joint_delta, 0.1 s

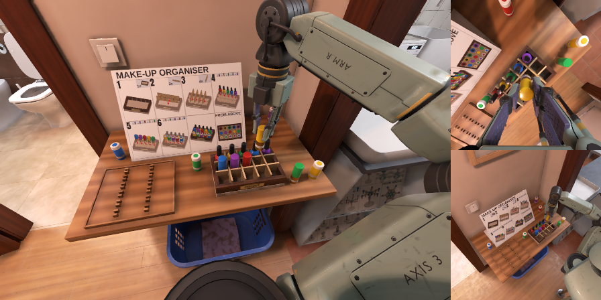R joints 73 113 -66 106 -61 105 80, 629 -95 177, 1 -1 -100, -61 -79 0, 24. Torso joints 543. Base. Camera 238 1 476, 72 1 -70, 1 -100 0

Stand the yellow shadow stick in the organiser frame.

R514475484541484480511490 B500500500
